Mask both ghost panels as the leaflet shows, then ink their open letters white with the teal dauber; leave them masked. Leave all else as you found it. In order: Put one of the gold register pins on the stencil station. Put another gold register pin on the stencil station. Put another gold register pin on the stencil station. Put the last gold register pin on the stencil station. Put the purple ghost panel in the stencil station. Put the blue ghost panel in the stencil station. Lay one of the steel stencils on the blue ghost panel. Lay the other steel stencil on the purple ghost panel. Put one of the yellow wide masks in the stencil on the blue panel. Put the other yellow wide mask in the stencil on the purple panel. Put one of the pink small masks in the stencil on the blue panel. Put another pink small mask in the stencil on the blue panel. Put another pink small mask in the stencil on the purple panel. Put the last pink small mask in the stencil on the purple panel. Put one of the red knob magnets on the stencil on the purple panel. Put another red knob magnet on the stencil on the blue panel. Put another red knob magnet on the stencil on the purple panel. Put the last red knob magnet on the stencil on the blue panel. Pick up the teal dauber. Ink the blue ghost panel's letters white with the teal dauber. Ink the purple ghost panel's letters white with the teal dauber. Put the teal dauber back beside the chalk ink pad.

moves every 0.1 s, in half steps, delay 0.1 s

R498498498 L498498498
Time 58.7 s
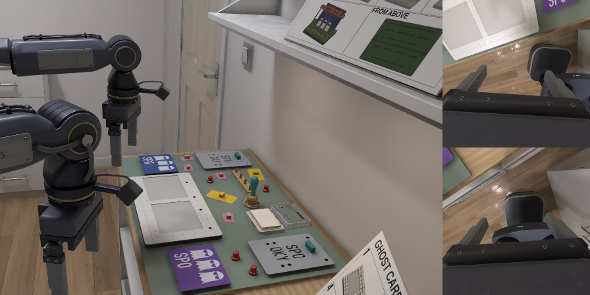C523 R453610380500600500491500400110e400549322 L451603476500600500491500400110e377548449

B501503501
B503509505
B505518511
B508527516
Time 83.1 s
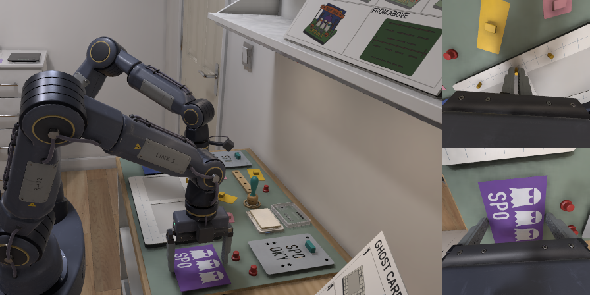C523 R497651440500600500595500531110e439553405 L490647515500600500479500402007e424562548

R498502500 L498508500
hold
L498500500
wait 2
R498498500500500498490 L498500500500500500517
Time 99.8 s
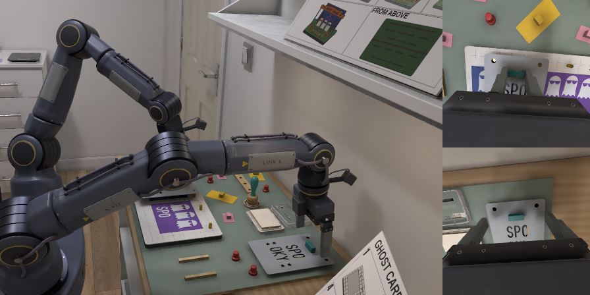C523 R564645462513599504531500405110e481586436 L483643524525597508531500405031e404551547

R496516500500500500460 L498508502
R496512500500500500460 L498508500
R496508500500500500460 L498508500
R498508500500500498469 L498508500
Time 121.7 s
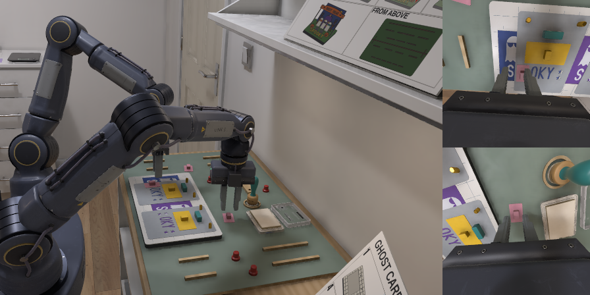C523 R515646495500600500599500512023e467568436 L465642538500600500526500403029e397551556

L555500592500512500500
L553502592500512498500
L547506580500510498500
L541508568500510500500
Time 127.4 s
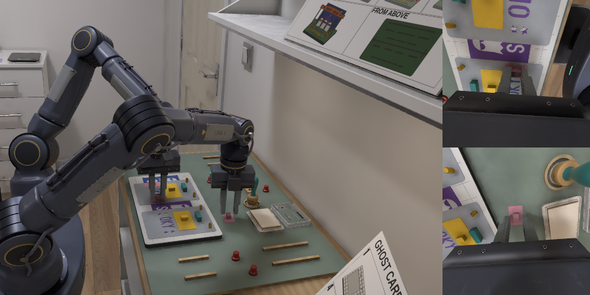C523 R515650495500600500599500512023e468569436 L466648506500600500405500469017e412556553

R498512498 L498504500
R498508498
hold
hold
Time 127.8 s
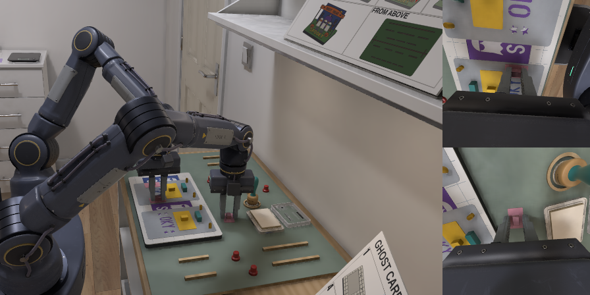C523 R515653495500600500599500512023e469570436 L466649506500600500405500469017e412557553

R498498500
hold
R498498500500500500485 L498500500500500500512
hold
hold
L498498500
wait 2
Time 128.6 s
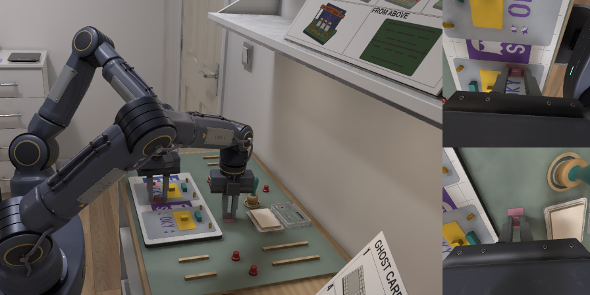C523 R515653495500600500599500512011e469570436 L466649506500600500405500469029e412557553

hold
R498498500500500500496
R498498500500500500504
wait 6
R498476500 L498478500
R494454496500504500500 L504458508
R474450484500526500500 L532464536
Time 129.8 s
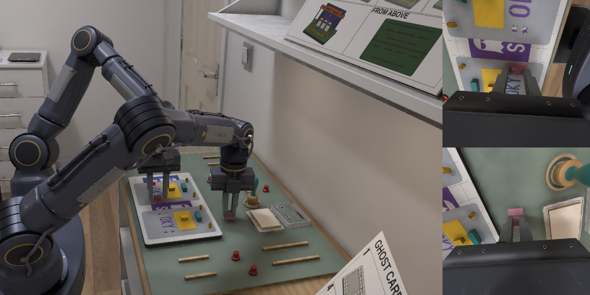C523 R515648495500600500599500511011e467568436 L466644507500600500405500469029e410556553

R454460470500552500500 L559480569500502500500
R440480457500564500500 L573492585
R430492451500570500500 L579498593500502500500
R428498447500572502500 L577500591
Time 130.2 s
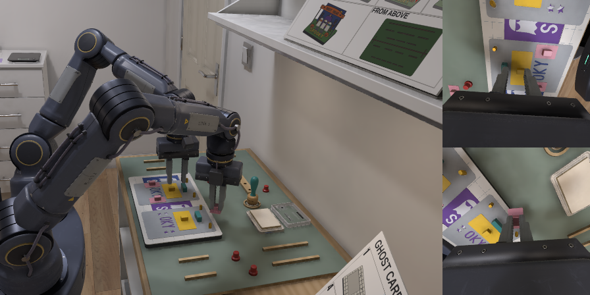C523 R505643488501600500596499473011e459561430 L479642522499600499405499470029e413558557

R426498447500572502500 L579500593502502498500
R426498447500572502500 L579500593502502498500
R428500451500570500500 L575502589
R434504453500566500500 L571504583502502498500
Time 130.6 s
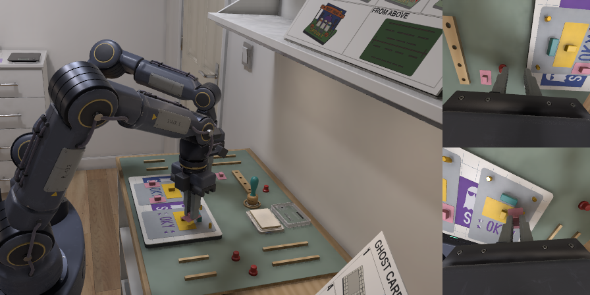C523 R489643476500600500568500426011e445553422 L497642542500600500404499472029e421566561

R442508460500560502500 L561508573
R460516474500544502500 L542516548500502500500
R480518486500526500500 L522522526
R492512494500514500500 L510514510
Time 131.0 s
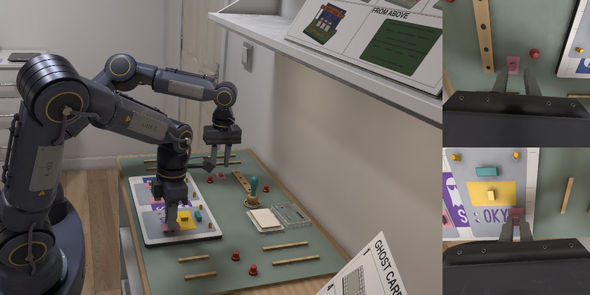C523 R478646469500600500535500406011e435549416 L508645556499600500404499473029e431576563

hold
L498498498
hold
hold
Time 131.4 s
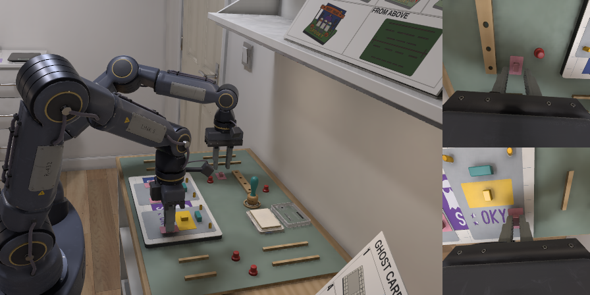C523 R478647469500600500531500405011e435549416 L509646557500600500404500473029e432577563

hold
R498504498 L500510498500500498494
R498510498 L500524498
R498510500 L498526500
R498506500 L498520498500502500500
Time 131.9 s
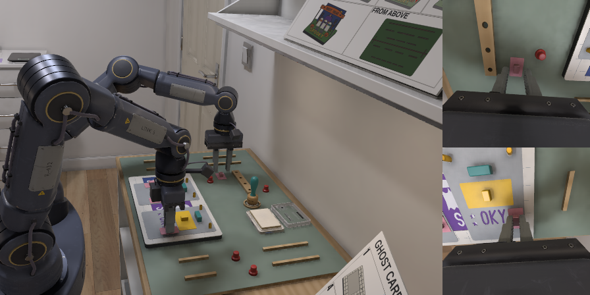C523 R478648469500600500531500405011e436549416 L510650557500600500404500473023e432578564

L498512498
R498500500 L498508498
R498500500 L498502500
hold
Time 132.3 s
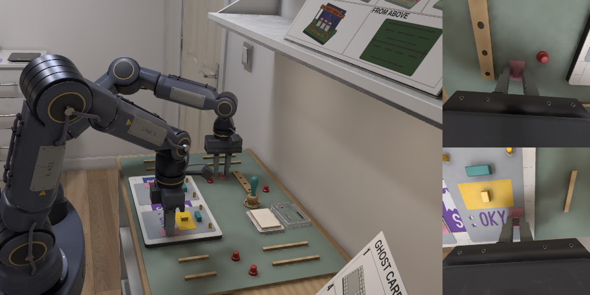C523 R478649469500600500531500405011e436549416 L510652557500600500403500474023e433579564

hold
hold
R498500500500500500512 L498498498500500500485
hold
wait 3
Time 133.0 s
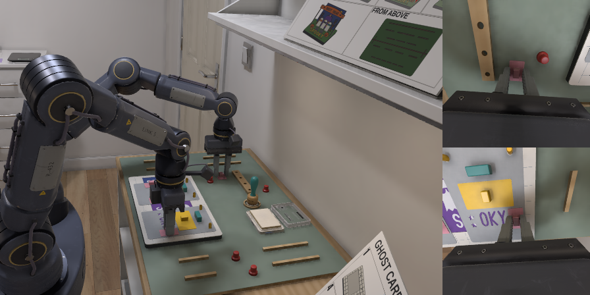C523 R478649469500600500531500405021e436549416 L510653556500600500403500474016e433579564

hold
hold
L498498500500500500496
L498498500500500500504
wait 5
R498484498500500500503 L498476500
R502468496 L496454494500496500500
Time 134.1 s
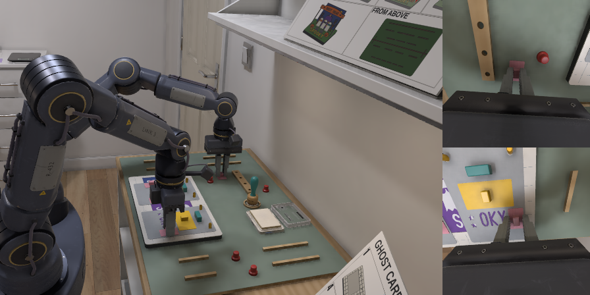C523 R478649469500600500531500405023e436549416 L509652557500600500403500474011e433579564

R522464486 L480450466500474500500e482474490
R544470472 L461458434500450500500e472458482
R564484461 L447476412502438500500e466452472
R576494455 L441490400500432500500
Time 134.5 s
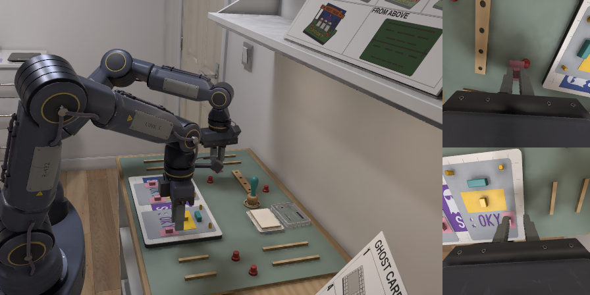C523 R487642463500600500531500405026e436550414 L502642544501600501417501445011e426570560

R582500451 L439498395498430500500
R580500451 L439498395498430500500
R582500451 L437498393500428502500
R580500453 L437498395500428502500
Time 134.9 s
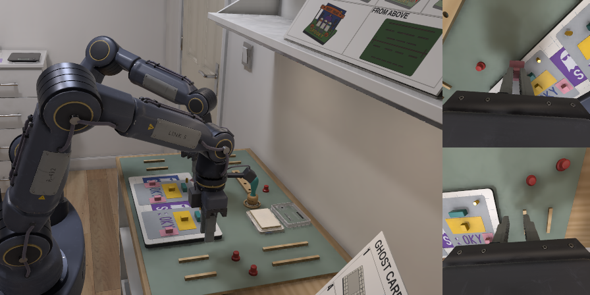C523 R503642454499600500531500405026e441552415 L491642524501600501450501413011e421562553

R580500453 L437500395498428500500
R576502455 L439500399498430500500
R566506461 L443502406498436500500
R554512468 L451506416500442500500
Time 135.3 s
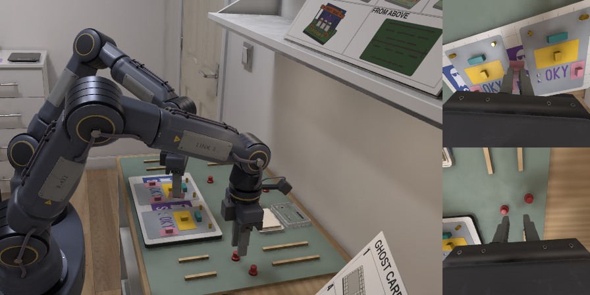C523 R523643443499600500531501405026e453558416 L476643498500600500507500400011e416555540

R534516480 L462516442500456500500
R514516490 L480522472498472500500
R504510498 L490514490498486500500
hold
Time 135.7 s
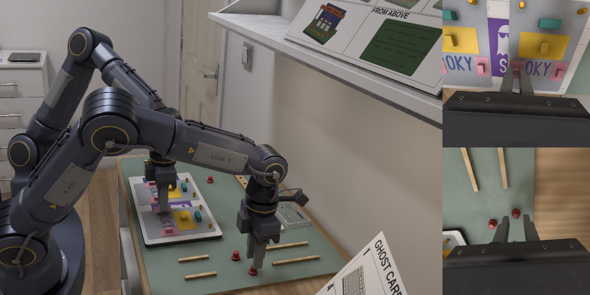C523 R528646440500600500531500405026e458561417 L471646490500600500531500405011e416554534

L498500502
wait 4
R496496502
hold
R498498502
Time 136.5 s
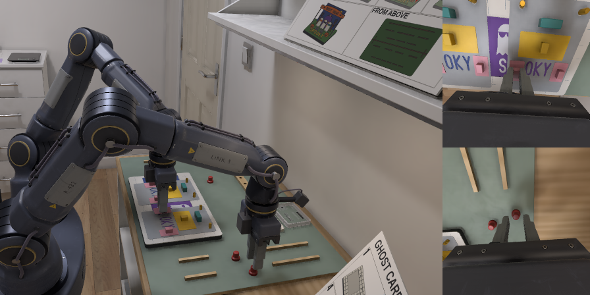C523 R528646440500600500531500405026e457561417 L471647490500600500531500405011e416554534

hold
hold
R498508500 L498504502
R498520500 L498510502
R498522500 L498510502
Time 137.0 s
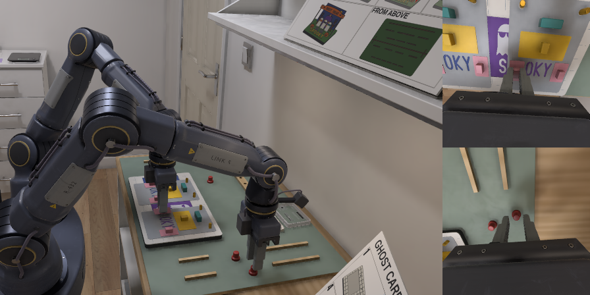C523 R528649440500600500531500405026e458562417 L471648490500600500531500405011e416554534

R498516502 L498506500
R498508502 L498502500
R498504500 L498500500
R498502500
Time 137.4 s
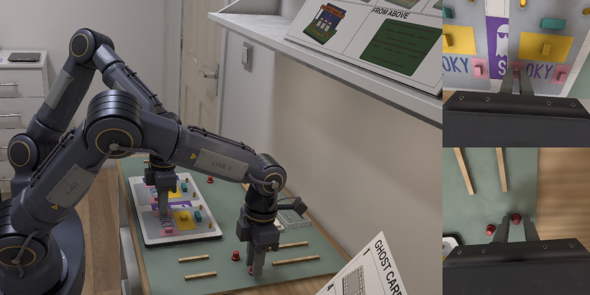C523 R528651440500600500531500405026e459562417 L471649490500600500531500405011e417555534

hold
hold
hold
R498496502500500498483 L498500502500500500512
hold
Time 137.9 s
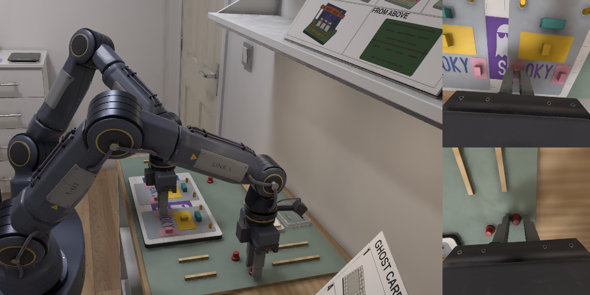C523 R528652440500600500531500405026e459562417 L471649490500600500531500405011e417555534

R498498500
hold
hold
hold
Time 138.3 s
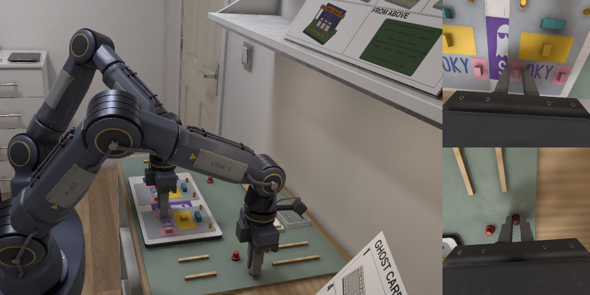C523 R528652440501600500531500405013e459562417 L471649490500600500531500405023e417555534

hold
R498498502498500500496
hold
R498498500500500500500
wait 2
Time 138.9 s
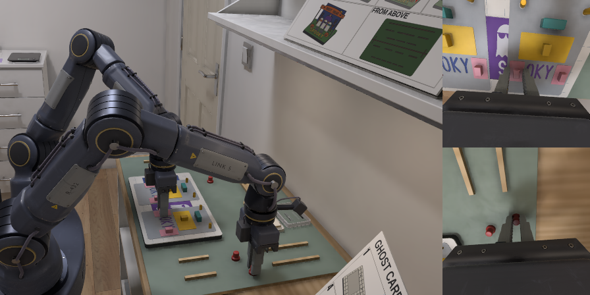C523 R528652440500600500531500405013e459562417 L471649490500600500531500405023e417555534

R498498502
R498494502 L498494500500500500503
R498474502 L500474502
R492454504 L508458510500500496500
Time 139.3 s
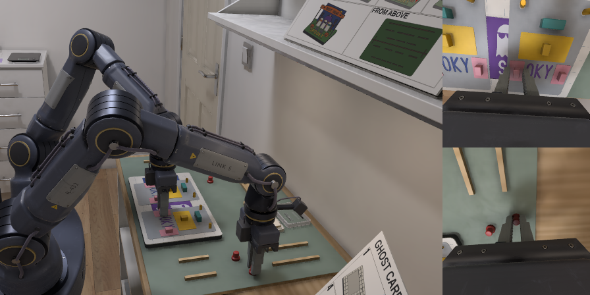C523 R528651440500600500531500405013e459562417 L471648490500600500531500405023e417555534

R462450524 L538464542502500492500
R430460547 L569480575504500488500
R409476565 L587492593504500486500
R399492571 L593496595504500484500
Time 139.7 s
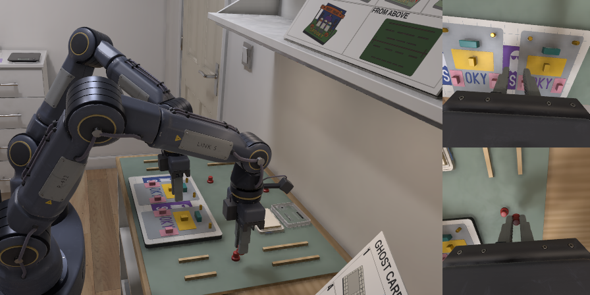C523 R518641447501600500531499405013e451557417 L482642501507600502531500405026e415554537

R393498573 L597498589506500484500
R393500571 L603498581506500484500
R393500571 L611498575506500482500
R395498571 L613498565506500482500
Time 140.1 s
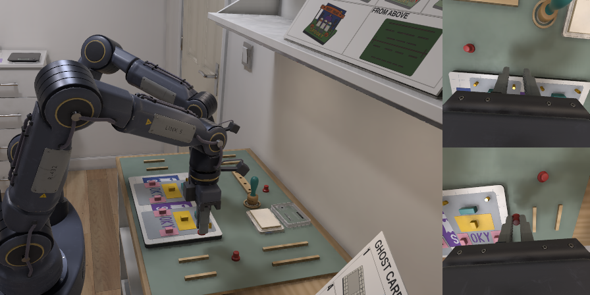C523 R492641465501600499531499405013e439550417 L508641522519598506531500405026e425561541

R395498571 L618498555504500482500e564554505
R395500571 L622500547504500484500
R405504565 L614502541506500484500
R413508559 L604506535504500484500
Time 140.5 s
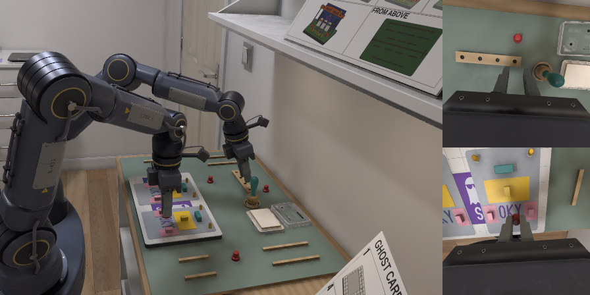C523 R470642480501600499531499405013e434548419 L534641533530595510531500405026e440575540

R442516540 L570516523502500488500
R466522522 L538524512502500492500
R486516508 L514514502
hold
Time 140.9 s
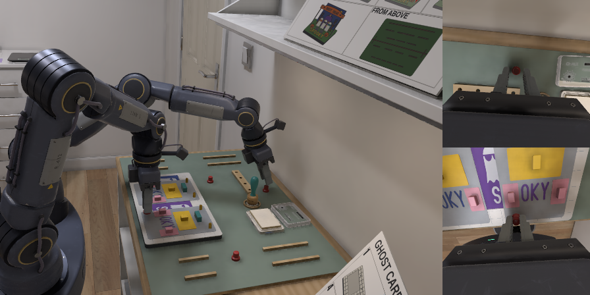C523 R462646486500600500531499405013e435548423 L544645537535593511531500405026e446583539

L500498498
hold
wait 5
R500500498
hold
